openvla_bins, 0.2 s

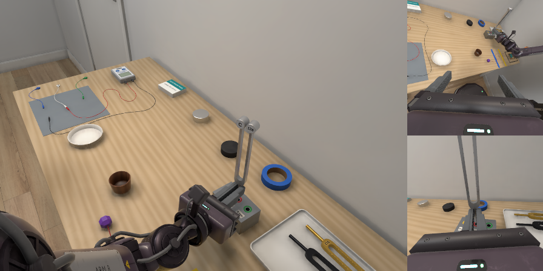R 70 116 625, 65 -34 68, 75 42 -51, 6. L -490 -113 632, 75 60 29, 15 26 -95, 110. Camera 569, 1 -78 -63

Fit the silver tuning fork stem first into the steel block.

128 129 128 128 128 128 0 128 128 128 128 128 128 255
